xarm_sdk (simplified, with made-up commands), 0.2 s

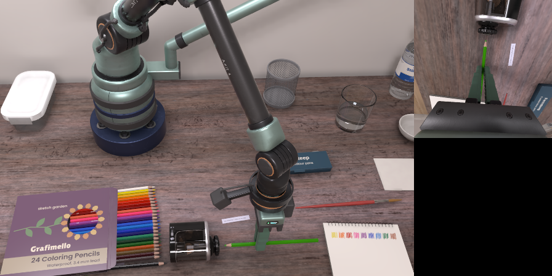R 334 268 33, 0 0 -100, -100 -2 0, 6. Camera 728 145 726, -69 4 -72, 5 100 1
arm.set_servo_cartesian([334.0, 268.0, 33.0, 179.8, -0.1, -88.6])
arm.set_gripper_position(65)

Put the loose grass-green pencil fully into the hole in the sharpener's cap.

arm.set_servo_cartesian([332.4, 258.9, 32.9, 180.3, 0.3, -88.6])
arm.set_gripper_position(0)
